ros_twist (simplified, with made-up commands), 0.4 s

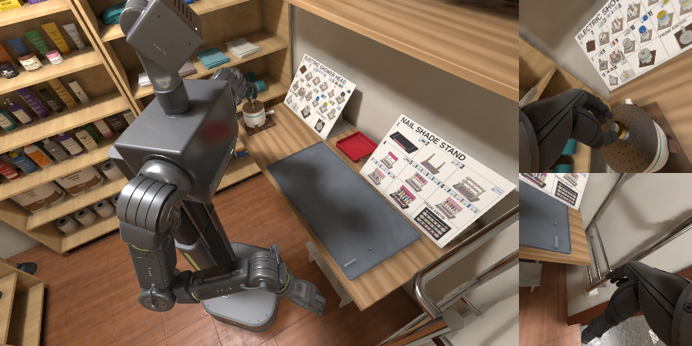R 380 -199 138, 0 0 -100, 100 0 0, 81, tips 13 -10 103, 18 89 104, 3 90 105, -11 90 102, -24 88 86. L -45 692 171, 0 1 -100, -45 -89 -1, 20, tips 12 -23 105, 20 -55 105, 5 -56 105, -8 -33 54, -18 -32 49. Base. Camera 399 -407 925, -26 60 -75, 96 27 -11

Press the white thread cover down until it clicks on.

right_twist: {linear: {x: 0.000, y: 0.000, z: 0.000}, angular: {x: 0.00, y: 0.00, z: 0.00}}
right_gripper: {position: 0.081}
right_thumb: {thumb_x: 0.000, thumb_y: 0.000, thumb_z: 0.000}
right_index: {index_x: 0.000, index_y: 0.000, index_z: 0.000}
right_middle: {middle_x: 0.000, middle_y: 0.000, middle_z: 0.000}
right_ring: {ring_x: 0.000, ring_y: 0.000, ring_z: 0.000}
right_little: {little_x: 0.000, little_y: 0.000, little_z: 0.000}
left_twist: {linear: {x: 0.000, y: -0.001, z: 0.006}, angular: {x: -0.02, y: 0.02, z: -0.02}}
left_gripper: {position: 0.020}
left_thumb: {thumb_x: 0.000, thumb_y: 0.000, thumb_z: 0.000}
left_index: {index_x: 0.000, index_y: 0.000, index_z: 0.000}
left_middle: {middle_x: 0.000, middle_y: 0.000, middle_z: 0.000}
left_ring: {ring_x: 0.000, ring_y: 0.001, ring_z: 0.002}
left_little: {little_x: 0.000, little_y: 0.000, little_z: 0.002}
cmd_vel: {linear: {x: 0.000, y: 0.000}, angular: {z: 0.000}}
